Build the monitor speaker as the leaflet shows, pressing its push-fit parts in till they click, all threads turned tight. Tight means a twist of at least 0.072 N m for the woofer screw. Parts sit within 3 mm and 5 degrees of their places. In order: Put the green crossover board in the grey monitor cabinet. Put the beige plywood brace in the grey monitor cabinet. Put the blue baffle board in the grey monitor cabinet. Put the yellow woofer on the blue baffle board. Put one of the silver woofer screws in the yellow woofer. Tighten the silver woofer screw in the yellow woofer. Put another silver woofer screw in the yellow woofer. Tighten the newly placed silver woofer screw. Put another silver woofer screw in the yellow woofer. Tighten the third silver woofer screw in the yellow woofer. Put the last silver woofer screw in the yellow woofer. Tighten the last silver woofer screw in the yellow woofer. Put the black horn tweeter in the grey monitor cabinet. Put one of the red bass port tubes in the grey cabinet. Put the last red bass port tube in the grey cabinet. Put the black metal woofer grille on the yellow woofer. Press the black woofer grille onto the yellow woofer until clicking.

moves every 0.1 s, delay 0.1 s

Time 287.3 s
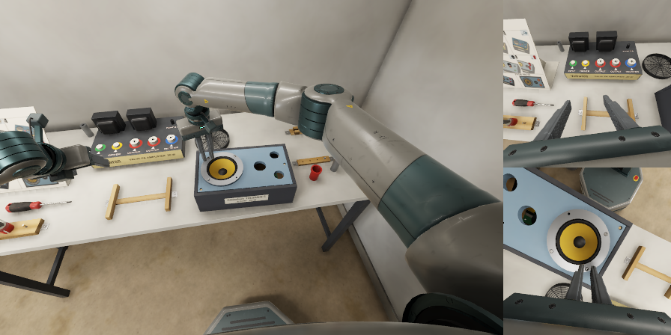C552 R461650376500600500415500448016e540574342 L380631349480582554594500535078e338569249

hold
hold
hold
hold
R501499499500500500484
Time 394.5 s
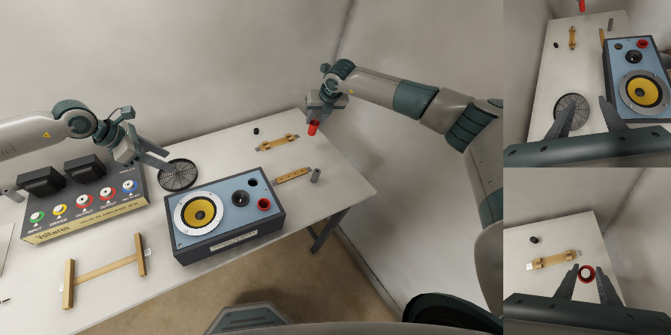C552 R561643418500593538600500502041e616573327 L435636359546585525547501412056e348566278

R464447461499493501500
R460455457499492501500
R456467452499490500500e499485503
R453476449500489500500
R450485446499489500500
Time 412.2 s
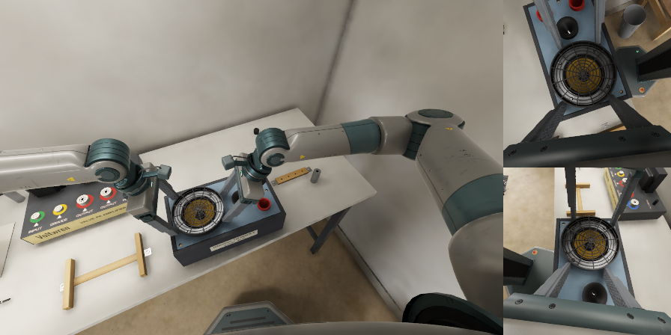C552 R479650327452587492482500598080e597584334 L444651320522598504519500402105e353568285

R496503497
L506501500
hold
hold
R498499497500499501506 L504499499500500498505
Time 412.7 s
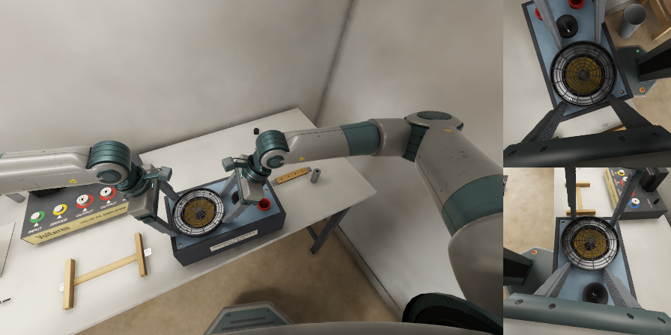C552 R479651327452587492483500598080e597585334 L444652320522598504518500402105e353569285

R501499498 L501499499
R506499499 L496499498
R510499500 L492499497
R510497501 L491498497
R508494501499500500500 L493497497
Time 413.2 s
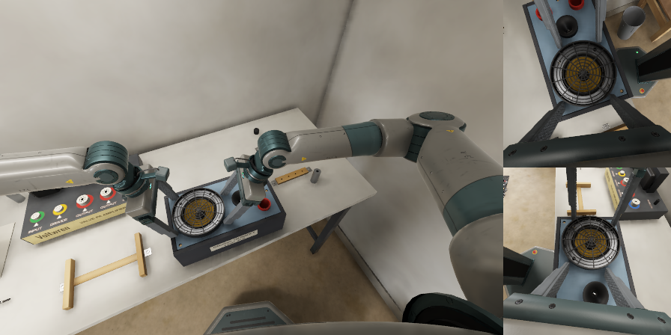C552 R481651327451587491482499598086e598585333 L443652320523597504518500402110e352569283

R505488500 L496492498
R501483500500500500494e501487504 L499487499500500499500
R496480498 L500482500501500497500
R491480497 L501480499501500495500
R485485495 L502483499502500490500
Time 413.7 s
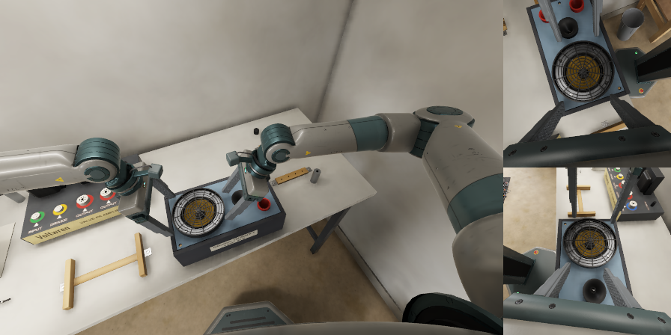C552 R481646327451587491482500598080e599582334 L441648320525597505518500402110e350568281

R481491495 L503486499503501485470
R481496496 L504490500503500482500e482498467
R484499497 L506492501504500482500
L511495501503500486500
L516498502502500490500
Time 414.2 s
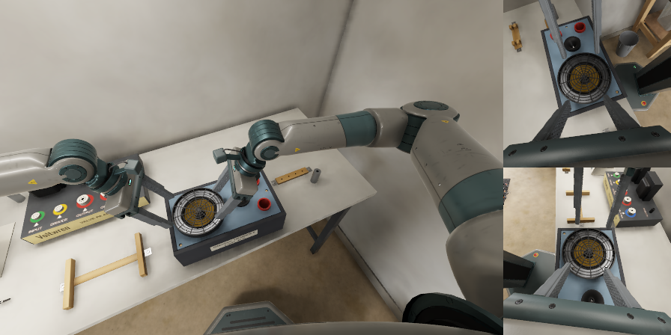C552 R475644326451587491482500598080e593581337 L443644320543590508518500402080e345566270

L517499502
L514500502
R501499499 L509500501
hold
hold
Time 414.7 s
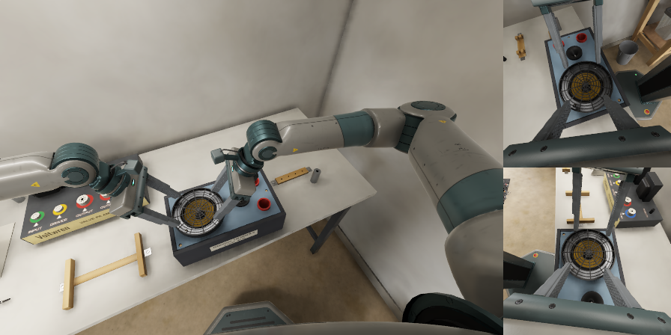C552 R474644326451587491482500598080e592581337 L447644321549587509518500402080e344568270

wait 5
R501500499
hold
hold
R500501499 L503500499
R498503498500501500500 L504502500
R497507498 L505506500500501500500
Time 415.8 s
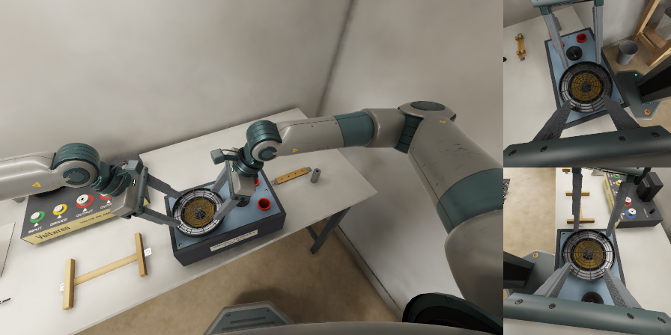C552 R474644326451587491482500598080e592581337 L448644321549587509518500402080e345568270

R497510498 L506510500
R497512498 L505512500
R498513498 L504513500
R499510498 L503510500
R499511499 L502510499
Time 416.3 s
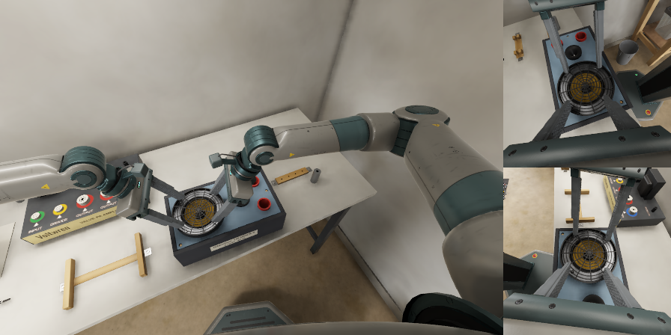C552 R473647326451587491483500598080e590583337 L449647322549586509517500401080e346570272

hold
L502510499
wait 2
R499508499 L502508499
R500504499 L501504499
R502499499 L499499498
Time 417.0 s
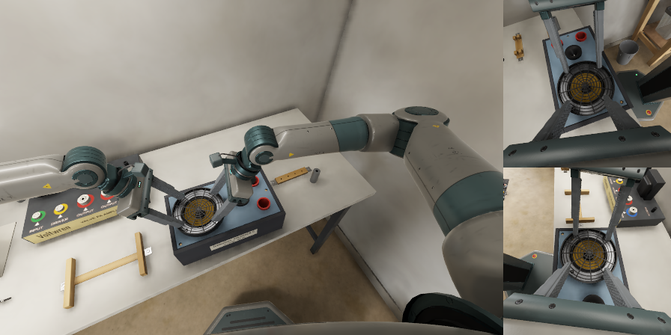C552 R472647327451586491483500598080e590584338 L449647323550586509517500401080e345570273

R506494500 L496494498
R513492501e512491499 L488492496
R520491502e519488497 L482491495
R524495502 L479494493
R524502501 L479501494
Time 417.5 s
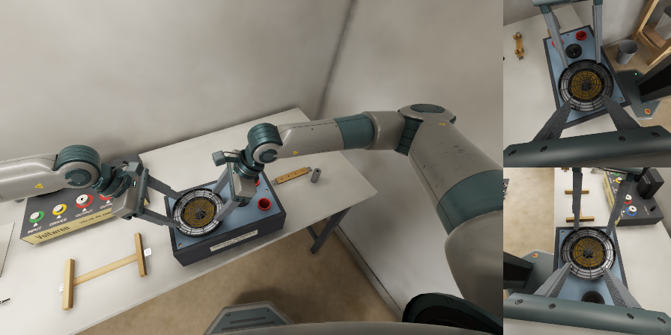C552 R475645326451587491483500598080e593582336 L446645321549587508517500401080e344568269

R519509501 L483509496
R512515501 L489515498
R504516501 L497516499
R499515499 L503515499
R495509498 L507510500
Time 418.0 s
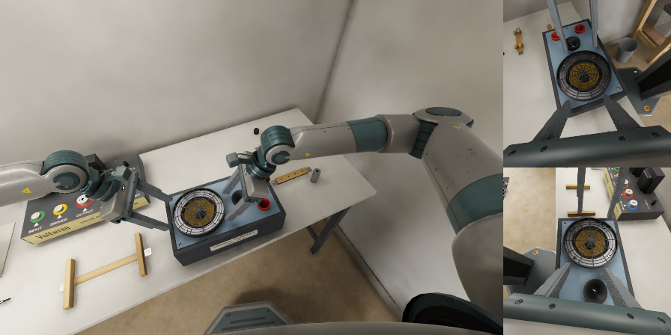C552 R482649327451587491483500598080e599583333 L440649320550586508517500401080e342569264

R493505497 L509505500
R494501498 L508501500
R496499498 L506499500
L504497500
R498497498
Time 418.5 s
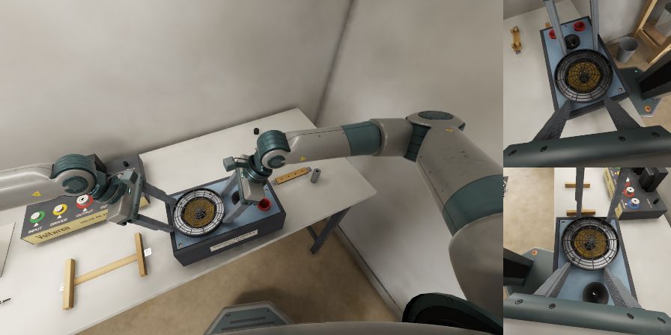C552 R480651327451587492483500599080e597585334 L442651320549587508517500401080e343570266

hold
L504496500
Le501497504
hold
hold
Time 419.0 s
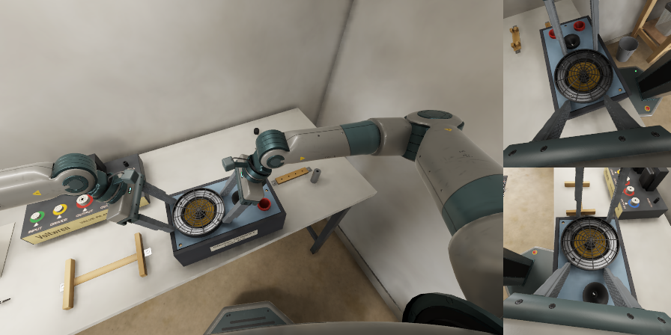C552 R480651327452587492483500599081e597584334 L442651320549587508517500401080e343570266

hold
hold
R500496498 L502497499
R502495499 L500496499
R507492500 L495493498
R513489500500500501520 L489489497501500499520
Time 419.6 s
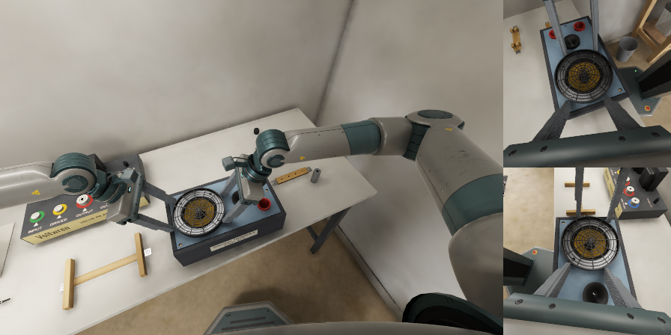C552 R480651327452587492483500599080e597584334 L442651320549587508517500401080e343569266

R520482502 L482482496
R525474503 L477474495500500500500
R530464505e530472494 L472464494
R535457505e534466492 L467457493
R540452506e540464488 L462451492
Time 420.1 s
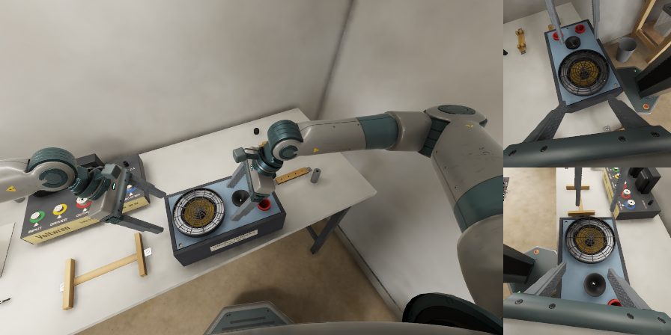C552 R487643328451587492483500599100e604579332 L435643319549587509517500401100e340565259

R544449506e542463484 L458448491
R544450506e540465482 L458450491
R541454505 L461454492
R532464504 L470464493
R524474503 L479473496
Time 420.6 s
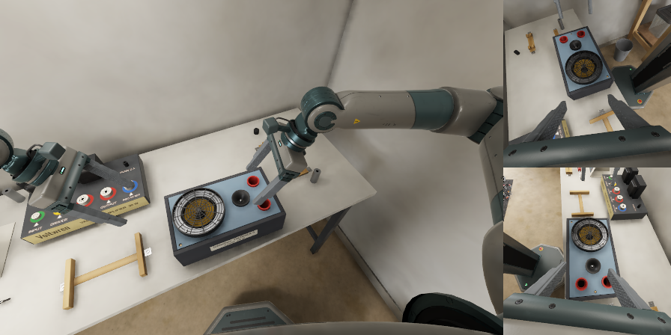C552 R502625331451587492483499599100e620565327 L419625316549587509517500401100e335556243

R514485502 L488485497
hold
hold
hold
hold
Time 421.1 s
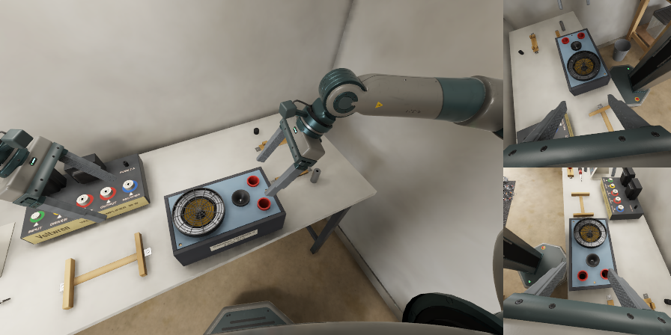C552 R508618332451587492483500599100e625561323 L413618315549587508517500401100e334554238

hold
hold
hold
hold
hold
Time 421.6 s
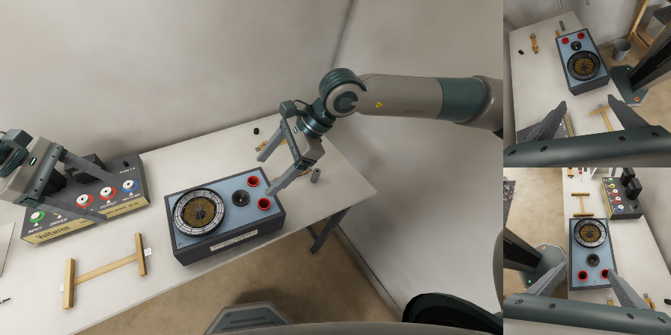C552 R508618332451587492483500599100e625561323 L413618315549587508517500401100e334554238

hold
hold
hold
hold
hold
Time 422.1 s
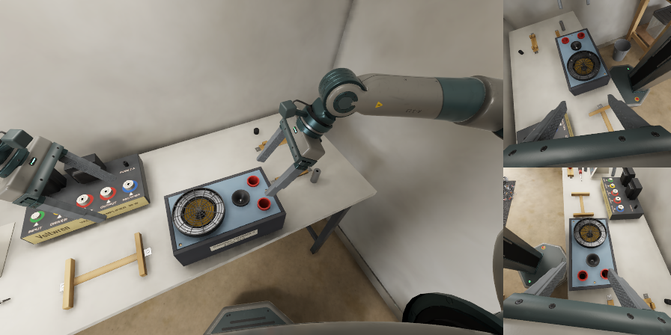C552 R508618332451587492483500599100e625561323 L413618315549587508517500401100e334554238

done
